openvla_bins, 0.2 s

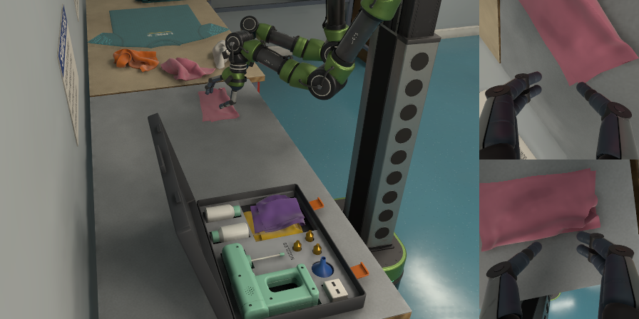R -27 -295 1926, -34 79 50, -13 -57 81, 54, tips 0 -36 146, 12 35 147, -12 35 147. L -87 -229 1781, -58 54 61, 63 77 -8, 54, tips 0 36 146, 12 -35 147, -12 -35 147. Base. Camera 884, 0 -83 -56

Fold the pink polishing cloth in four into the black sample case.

128 129 128 129 124 126 109 128 128 128 128 128 128 128 128 128 126 128 128 130 121 123 109 128 128 128 128 128 128 128 128 128 128 128 128
